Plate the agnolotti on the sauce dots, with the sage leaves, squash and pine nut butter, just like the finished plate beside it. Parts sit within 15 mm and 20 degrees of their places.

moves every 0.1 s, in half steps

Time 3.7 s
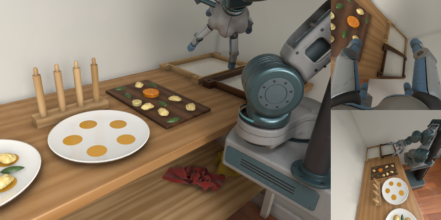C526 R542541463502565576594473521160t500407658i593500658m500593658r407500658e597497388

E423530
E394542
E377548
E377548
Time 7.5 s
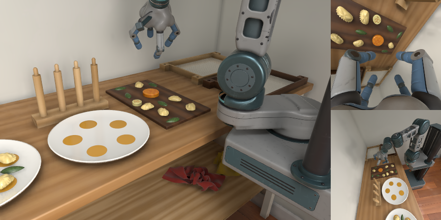C526 R490552485490587549470451582078t500451657i549500657m500549657r451500657e552484413

R477516517494466483500
R480518517493466484500
R482520515493466484500
R484520515493466484500
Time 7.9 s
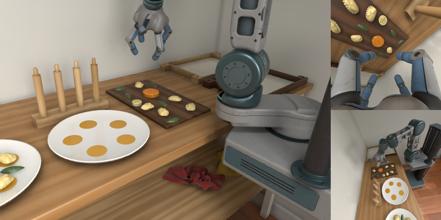C526 R486556488490590542445460573079t500451657i549500657m500549657r451500657e547484419

R486522514493466484500
R487522513492464486500
R489522514492464486500
R493524513492466486500
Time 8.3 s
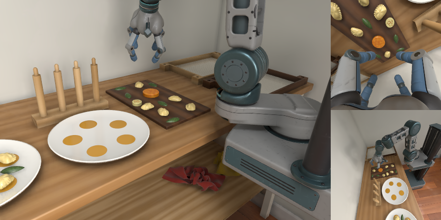C526 R483561491491594534424471558079t500451657i549500657m500549657r451500657e543485426

R494526511492466486500
R496526510492464489500
R497528508492464489500
R500530508492464489500
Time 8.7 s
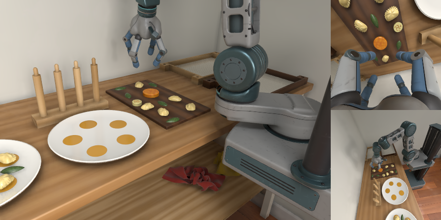C526 R482566493492596527411481541079t500451657i549500657m500549657r451500657e540485432

R500530508490464487500
R503532506490464490500
R506532506490464490500
R507534504490464490500
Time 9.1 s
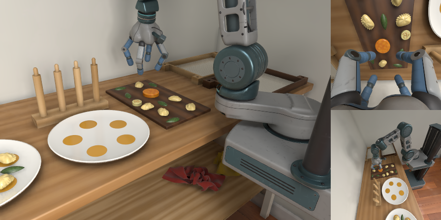C526 R483574494495598518401492513079t500451657i549500657m500549657r451500657e538486438

R508536503489464491500
R510538501490464493500
R513538501490464493500
R513538499489464494500
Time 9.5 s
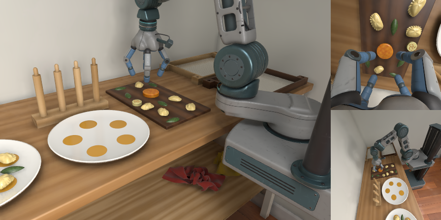C526 R484581494497599511400498490079t500451657i549500657m500549657r451500657e536487444

R516538499489466494500e489508523
R516534499490470496500
R511530497492474497500
R510524499494482497500
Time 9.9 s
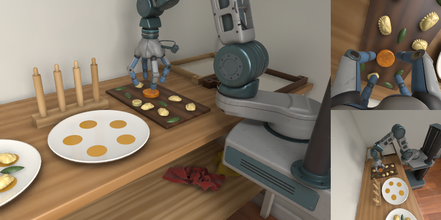C526 R488589493499600502406500465079t500451657i549500657m500549657r451500657e534489449

R507516499496488499500
R503508497
R500502500500498500500
hold
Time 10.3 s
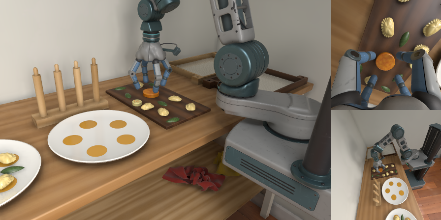C526 R488591493500600500409500459079t500451657i549500657m500549657r451500657e534489451

hold
hold
R503502500
R504506501
R506508503
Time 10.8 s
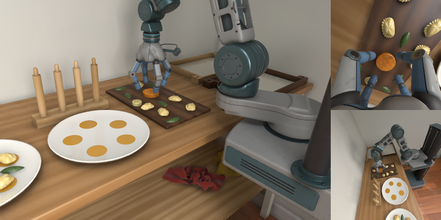C526 R489592493500600500409500460079t500451657i549500657m500549657r451500657e534489451

R504510504
R501512501
R500512500
R500512500
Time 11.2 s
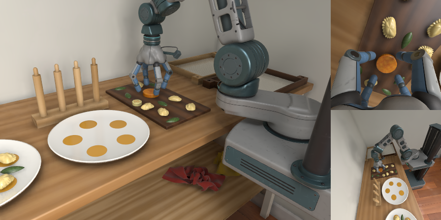C526 R489594494500600500409500460079t500451657i549500657m500549657r451500657e533490452

R500512500
R500512500
R500512500
R500510500
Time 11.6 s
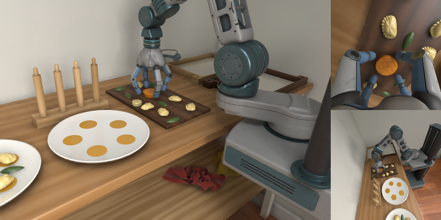C526 R489597494500600500409500460079t500451657i549500657m500549657r451500657e532490453

R500508500
R500506500
R500506500
R500506500
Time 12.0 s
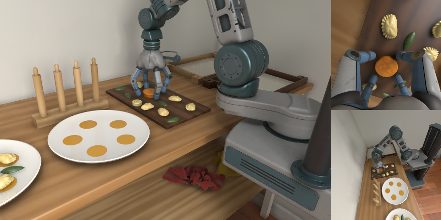C526 R489598494500600500409500460079t500451657i549500657m500549657r451500657e531491453

R500506500
R500506500
R500500500
hold
hold
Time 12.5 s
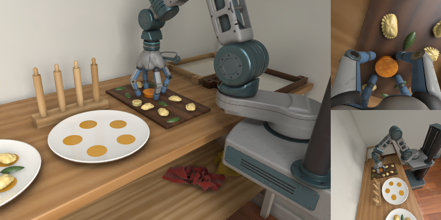C526 R489599494500600500409500460079t500451657i549500657m500549657r451500657e531491453

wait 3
R503498500t500505500i496500500m500496500r504500500
R503496500t500512500i488500500m500489500r512500500
Rt500512500m500489500
Rt500501500i499500500m500499500r501500500
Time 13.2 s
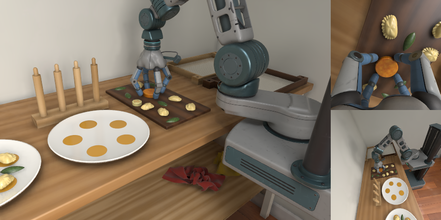C526 R489598494500600500409500460065t500459658i543500657m500543657r457500657e531491453

Rt500503499i495500499m500495499r505500499
Rt500504499i495500499m500494499r505500499
hold
hold
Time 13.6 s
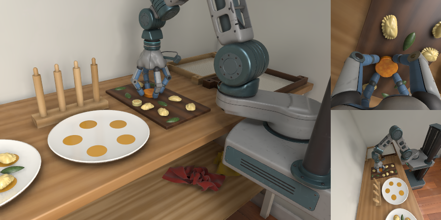C526 R489598494500600500409500460054t500464657i537500657m500538657r463500657e531491453

Ri497500499r503500499
Ri497500499m500496499
hold
R500498500t500502500r503500500
R500494500
R500486500i497500500
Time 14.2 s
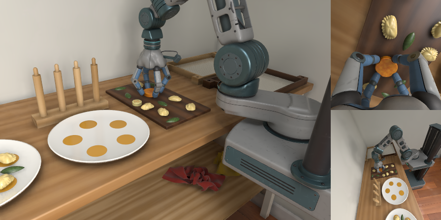C526 R489597493500600500408500460053t500465657i537500657m500537657r464500657e532491453

R500476500
R496466493t500502499i496500499m500496499r503500499
R492458480i496500499
R482456459
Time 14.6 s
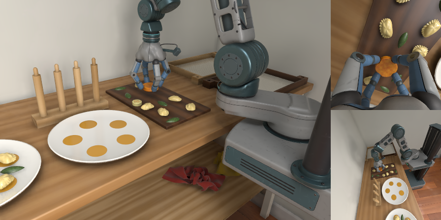C526 R488590491500600500408500460052t500466657i536500657m500537657r465500657e534489450

R472462435r503500499
R462472416t500502500
R458480406500502500500
R457484405
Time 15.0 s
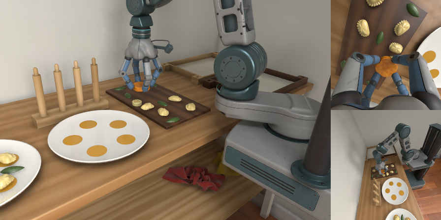C526 R480584473500600501408500461052t500466657i535500657m500537657r465500657e535487439

R457490402
R457496402m500496499
R457500402
R457504402497502500500
